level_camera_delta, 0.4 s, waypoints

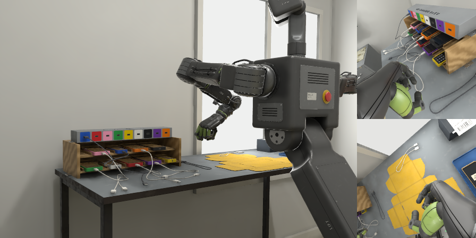R 504 38 1844, -72 42 -55, -4 77 64, 8, tips 17 31 107, 18 64 108, 7 43 74, -10 40 66, -22 39 59. L 121 174 1565, -13 97 21, 88 1 48, 8, tips 18 -30 106, 18 -64 107, 6 -43 74, -10 -40 66, -22 -39 59. Base. Camera 303, 0 5 100, 100 -1 0

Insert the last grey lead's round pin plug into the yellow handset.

R500500500500500500501t500499500i500500500m500500500r500500500l500500500 L503603507501501500501t500500500i500500500m500500499r500500500l500500500 B500500500
